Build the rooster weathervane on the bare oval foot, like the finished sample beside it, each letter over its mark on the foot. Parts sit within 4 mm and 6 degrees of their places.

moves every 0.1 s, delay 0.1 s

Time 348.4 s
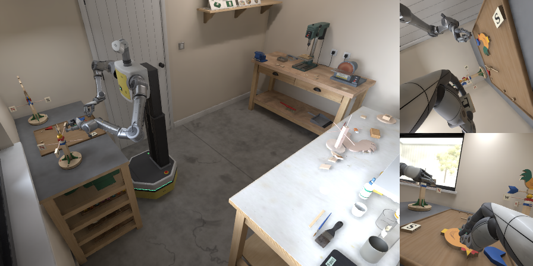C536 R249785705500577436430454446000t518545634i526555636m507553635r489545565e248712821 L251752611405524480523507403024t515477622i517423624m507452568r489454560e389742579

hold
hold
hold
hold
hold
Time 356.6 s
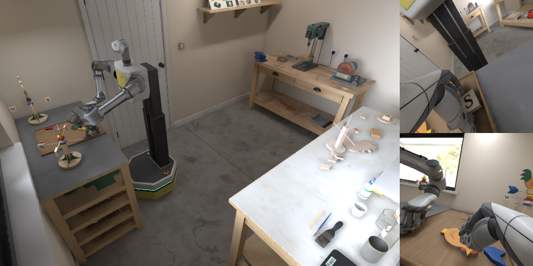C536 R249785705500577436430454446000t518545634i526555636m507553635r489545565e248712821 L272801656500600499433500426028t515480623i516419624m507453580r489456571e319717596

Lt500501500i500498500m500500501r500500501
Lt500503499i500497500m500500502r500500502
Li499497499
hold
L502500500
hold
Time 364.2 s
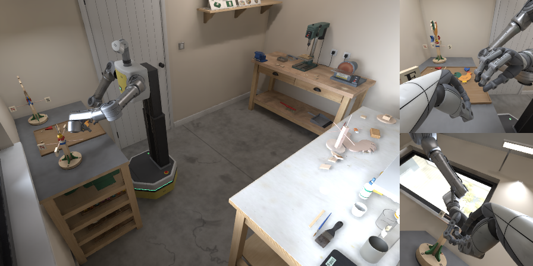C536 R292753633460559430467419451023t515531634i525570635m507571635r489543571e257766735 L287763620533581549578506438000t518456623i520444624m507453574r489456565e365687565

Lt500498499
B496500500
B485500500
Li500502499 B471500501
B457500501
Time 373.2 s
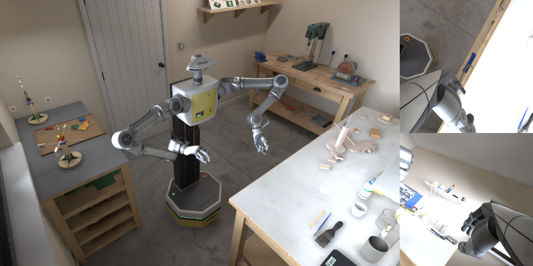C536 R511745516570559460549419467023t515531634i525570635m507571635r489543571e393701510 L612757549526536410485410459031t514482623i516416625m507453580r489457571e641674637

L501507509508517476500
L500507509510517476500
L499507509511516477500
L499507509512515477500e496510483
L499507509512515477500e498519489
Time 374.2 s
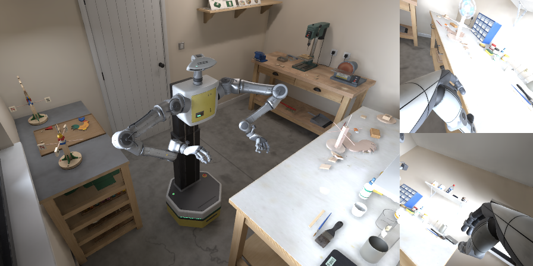C536 R512745516570559460549419467023t515531634i525570635m507571635r489543571e393701510 L610767559516561422409479465031t514482623i516416625m507453580r489457571e638683621

L496510511515509482500
L498507508509505489500
hold
hold
hold
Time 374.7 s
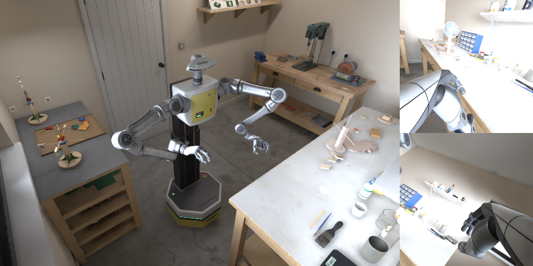C536 R511745516570559460549419467023t515531634i525570635m507571635r489543571e393701510 L610770562520568430404500472031t514482623i516416625m507453580r489457571e634684614

L500500501500500500500
R500501501 L500501501
R500504501e501505499 L500504501e500505500
R500508502e501509499 L500508502e500510500
R500512502e501513499 L500512502e500513501
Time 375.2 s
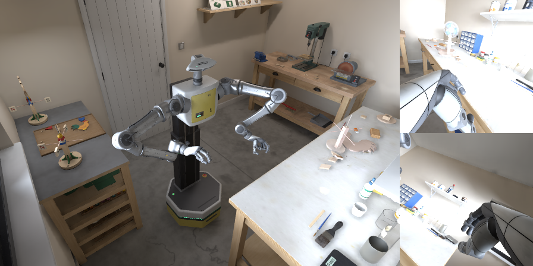C536 R511748516570559460549419467023t515531634i525570635m507571635r489543571e393703510 L610773562520568430404500472031t514482623i516416625m507453580r489457571e634686614

R500515502e500517500 L500515501e499515500
R500518501e500520500 L500519501e500519500
R500521501e500521499 L500521501e499521500
R500524501e501524499 L500524501e500525499
R500526502e501526500 L500526501e499525499
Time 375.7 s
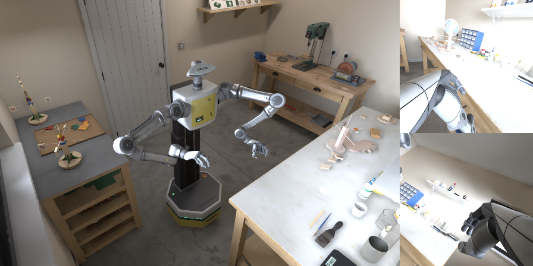C536 R511758516570559460549419467023t515531634i525570635m507571635r489543571e393713510 L610783562520568430404500472031t514482623i516416625m507453580r489457571e634697613

R500521502e501522500 L500521502e499522499
R500517501e501518499 L500517502e500518499
R500517501e501518499 L500517502e500518500
R500517502e501519499 L500518501e500518500
R500520502e501521499 L500520501e500521499
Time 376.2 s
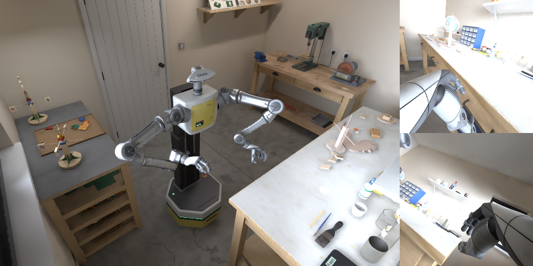C536 R511770516570559460549419467023t515531634i525570635m507571635r489543571e393724510 L610795562520568430404500472031t514482623i516416625m507453580r489457571e634707613

R500520501e501521500 L500520501e500521499
R500517501e500519500 L500517501e500518499
R500518501e500520499 L500518501e500519500
R500521502e501523499 L500522502e500523500
R500521501e501522499 L500521501e500522500
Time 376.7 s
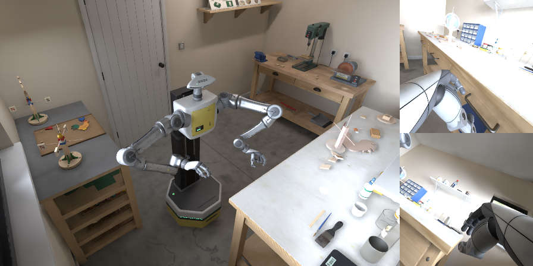C536 R511781516570559460549419467023t515531634i525570635m507571635r489543571e393735510 L610806562520568430404500472031t514482623i516416625m507453580r489457571e634718613

R500521501e501522500 L500521501e500522500
R500519501e501520500 L500519501e500520500
R500517502e501518499 L500517501e500518499
R500515502e500517499 L500515501e500516500
R500518501e500520500 L500519502e500519499
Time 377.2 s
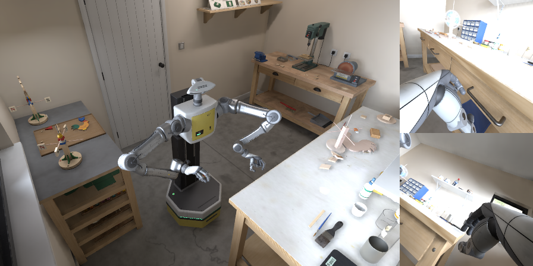C536 R511790516570559460549419467023t515531634i525570635m507571635r489543571e393745510 L610815562520568430404500472031t514482623i516416625m507453580r489457571e634728613

R500518501e500520500 L500519502e500520500
R500519501e501520499 L500518501e500520500
R500520501e501521499 L500520501e500521499
R500521501e501522499 L500521501e500522499
R500521501e501522500 L500521501e499522500
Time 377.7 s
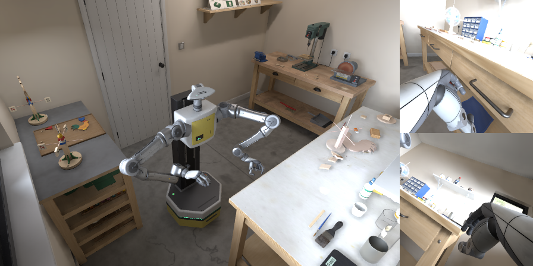C536 R511802516570559460549419467023t515531634i525570635m507571635r489543571e393756510 L610827562520568430404500472031t514482623i516416625m507453580r489457571e634739613

R500518501e500519500 L500518501e500519500
R500515502e500517500 L500516501e500517499
R500514502e501516499 L500515501e500516499
R500516501e501517499 L500516501e500517500
R500517501e501518499 L500517501e500518500
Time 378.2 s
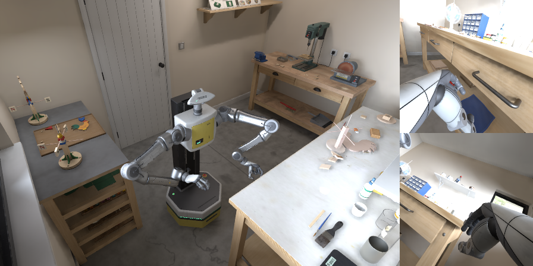C536 R511810516570559460549419467023t515531634i525570635m507571635r489543571e393765510 L610835562520568430404500472031t514482623i516416625m507453580r489457571e634749613

R500518501e500520500 L500518501e500519500
R500519501e500521500 L500519501e500520499
R500519501e501520499 L500519501e500520499
R500520501e501520499 L500520501e500521499
R500518501e500519500 L500518501e500519500
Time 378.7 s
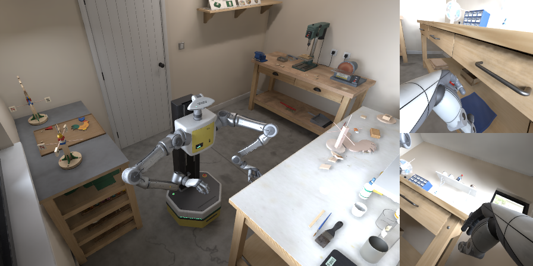C536 R511822516570559460549419467023t515531634i525570635m507571635r489543571e393775510 L610846562520568430404500472031t514482623i516416625m507453580r489457571e634759613

R500516501e500518500 L500516501e500517500
R500517501e500518499 L500517501e500518500
R500519501e501520499 L500520501e500520500
R500519501e501521499 L500520501e500521500
R500517501e500520500 L500518501e500520500
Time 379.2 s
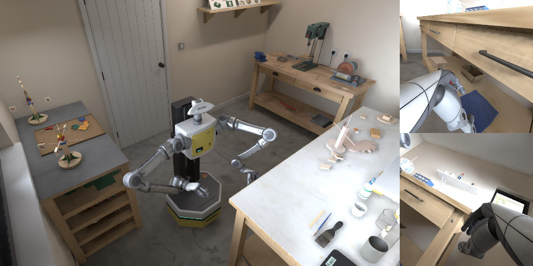C536 R511832516570559460549419467023t515531634i525570635m507571635r489543571e393786510 L610856562520568430404500472031t514482623i516416625m507453580r489457571e634769613

R500515501e499518500 L500515501e500517501
R500511501e500514500 L500511501e500513501
R500507501 L500507501e500509501
R500503501 L500504501
L500502501
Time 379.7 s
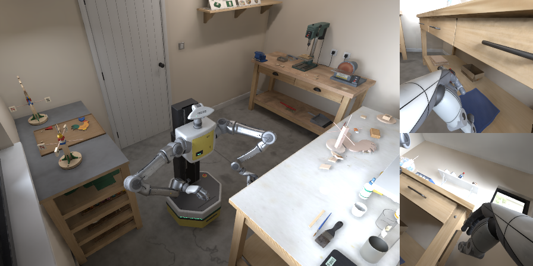C536 R511836516570559460549419467023t515531634i525570635m507571635r489543571e393791510 L610861562520568430404500472031t514482623i516416625m507453580r489457571e634775614

hold
hold
R500501501 L500501501
R500503501e501504499 L500503501e500504499
R500506501e501508499 L500506501e500507499
R500510501e500512500 L500510501e499510500
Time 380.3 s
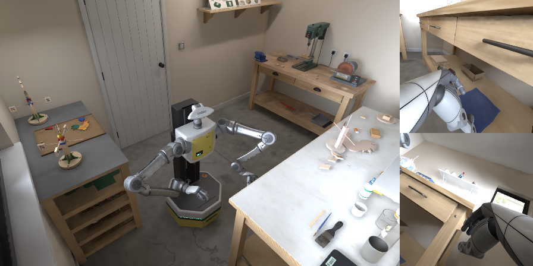C536 R511838516570559460549419467023t515531634i525570635m507571635r489543571e393793510 L610863562520568430404500472031t514482623i516416625m507453580r489457571e634776614

R500513501e500514500 L500513501e499514500
R500517501e501517499 L500517501e500518499
R500520501e501521499 L500521501e500522499
R500523501e501524500 L500524501e500525499
R500522501e501522500 L500522500e500522499
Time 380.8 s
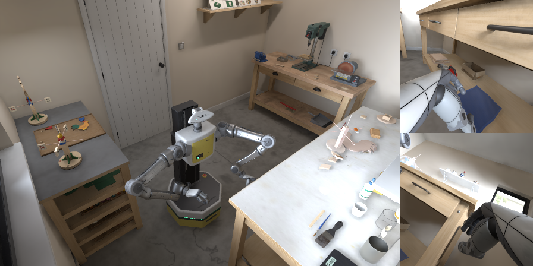C536 R511849516570559460549419467023t515531634i525570635m507571635r489543571e393803510 L610874562521568430404500472031t514482623i516416625m507453580r489457571e634786613

R500518501e501519500 L500518501e499518499
R500517501e501518499 L500517501e500517499
R500518501e500519499 L500518501e500519500
R500520501e500522500 L500520501e500522500
R500521501e500522500 L500521501e500522500
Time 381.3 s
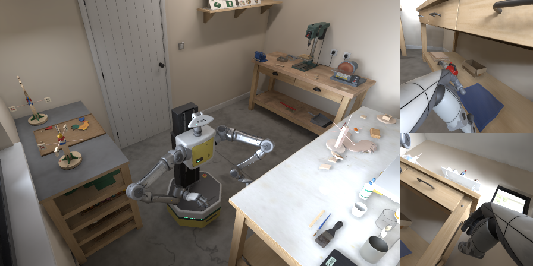C536 R511859516570559460549419467023t515531634i525570635m507571635r489543571e393813510 L610884562520568430404500472031t514482623i516416625m507453580r489457571e634796613

R500518501e501519499 L500518501e500519500
R500518501e501519499 L500518500e500519499
R500519501e500520500 L500519501e500520500
R500517501e500519500 L500518501e500519499
R500518501e500520500 L500518501e500519500
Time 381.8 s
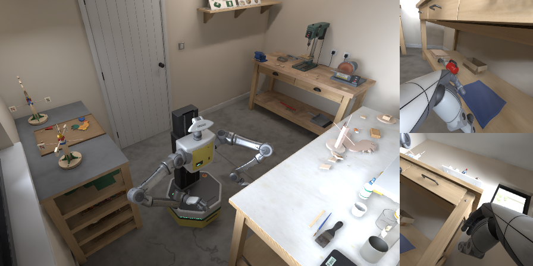C536 R511869516570559460549419467023t515531634i525570635m507571635r489543571e393823510 L610894562520568430404500472031t514482623i516416625m507453580r489457571e634806613

R500520501e500521500 L500520500e500521499
R500517501e501518499 L500517500e500518500
R500517501e501518499 L500517501e500519500
R500517501e500519500 L500518501e500519500
R500518500e500519500 L500519501e500520499
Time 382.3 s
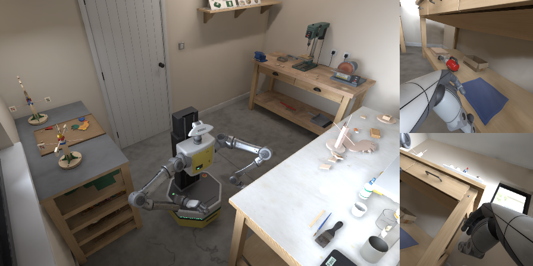C536 R511879516570559460549419467023t515531634i525570635m507571635r489543571e393833510 L610904562520568430404500472031t514482623i516416625m507453580r489457571e634817613

R500517500e500518500 L500517501e500518499
R500516501e501517499 L500516501e500517500
R500517501e501518499 L500517500e500518500
R500519501e500521500 L500519500e500520500
R500519501e500521500 L500519501e500520500
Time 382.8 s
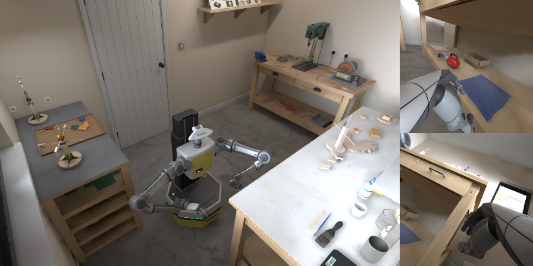C536 R511888516570559460549419467023t515531634i525570635m507571635r489543571e393843510 L610913562520568430404500472031t514482623i516416625m507453580r489457571e634826613

R500519501e501520499 L500519501e499520500
R500520500e501521500 L500521501e500522499
R500519500e500520500 L500519500e500520499
R500519501e500520500 L500519500e500520500
R500517501e501518499 L500517501e500518500
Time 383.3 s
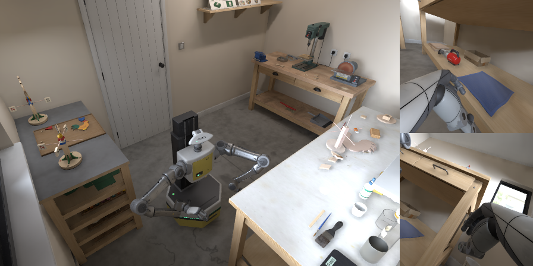C536 R511900516570559460549419467023t515531634i525570635m507571635r489543571e393854510 L610924562520568430404500472031t514482623i516416625m507453580r489457571e634837613

R500518501e500520500 L500518501e500519500
R500519501e500521500 L500519501e500521500
R500519501e501520499 L500519500e499520500
R500519500e500520499 L500520500e500521499
R500522500e500523500 L500522500e500524499
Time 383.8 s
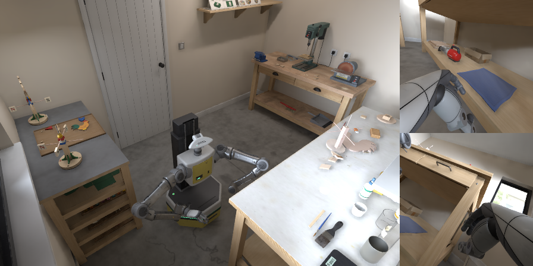C536 R511910516570559460549419467023t515531634i525570635m507571635r489543571e393864510 L610935562520568430404500472031t514482623i516416625m507453580r489457571e634847613

R500521501e500522500 L500521501e500523500
R500517501e500519500 L500517501e500519500
R500517501e500518499 L500517501e500518500
R500519500e500520500 L500519500e500521499
R500518500e500519500 L500519500e500520499
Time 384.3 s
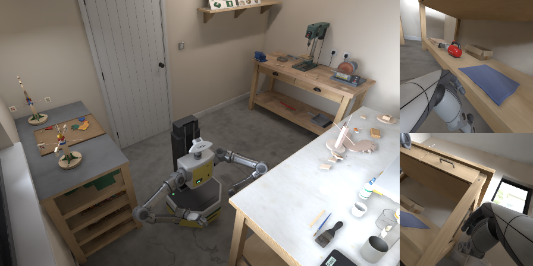C536 R511920516570559460549419467023t515531634i525570635m507571635r489543571e393875510 L610944562520568430404500472031t514482623i516416625m507453580r489457571e634858613

R500516501e500517499 L500517500e500517500
R500515501e500517499 L500515501e500517500
R500512500e499514500 L500511501e500514502
R500507500e499510500 L500507500e500510501
R500503501 L500504500
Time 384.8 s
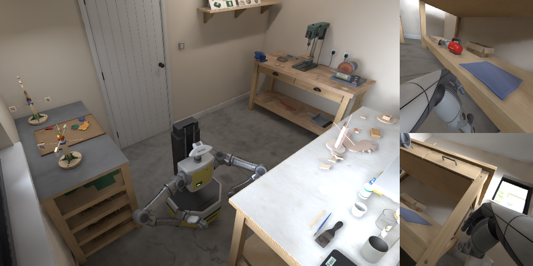C536 R511927516570559460549419467023t515531634i525570635m507571635r489543571e393882510 L610952562520568430404500472031t514482623i516416625m507453580r489457571e634865614

R500501501
hold
hold
hold
hold
L500513494
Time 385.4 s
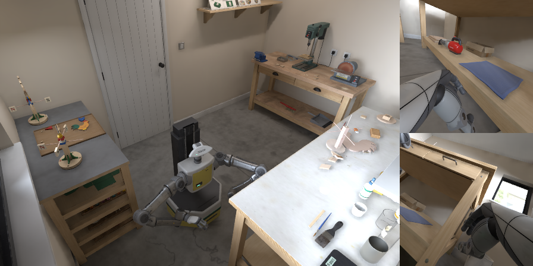C536 R511927516570559460549419467023t515531634i525570635m507571635r489543571e393883510 L610952562520568430404500472031t514482623i516416625m507453580r489457571e634865614

L499527487
R500500500 L498540481499499500500
L498546478
L497552475498499499500
L497554474
